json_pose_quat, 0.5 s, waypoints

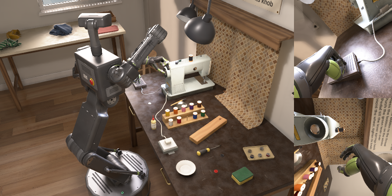R 429 -145 319, 26 -73 -63, 95 8 30, 29, tips 15 25 124, 24 69 125, 6 68 125, -10 40 66, -21 39 59. L 460 235 43, 36 -9 -93, -90 22 -37, 0, tips 21 -44 81, 17 -51 125, 6 -43 74, -10 -40 66, -22 -38 60. Base. Camera -643 -1346 1214, 49 66 -57, 77 -63 -6
{"right": {"position": [0.429, -0.145, 0.319], "rotation": [0.392, 0.656, 0.621, -0.176], "gripper": 0.029, "thumb": [0.015, 0.025, 0.124], "index": [0.024, 0.069, 0.125], "middle": [0.006, 0.068, 0.125], "ring": [-0.010, 0.040, 0.066], "little": [-0.021, 0.039, 0.059]}, "left": {"position": [0.460, 0.235, 0.043], "rotation": [0.115, -0.608, 0.772, -0.147], "gripper": 0.000, "thumb": [0.021, -0.044, 0.081], "index": [0.017, -0.051, 0.125], "middle": [0.006, -0.043, 0.074], "ring": [-0.010, -0.040, 0.066], "little": [-0.022, -0.038, 0.060]}, "base": [0.000, 0.000, 0.000]}

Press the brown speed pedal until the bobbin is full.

{"right": {"rotation": [0.392, 0.656, 0.620, -0.176]}, "left": {"position": [0.459, 0.237, 0.031], "rotation": [0.110, -0.610, 0.772, -0.137], "thumb": [0.022, -0.045, 0.081], "index": [0.016, -0.057, 0.126], "middle": [0.006, -0.044, 0.074]}}
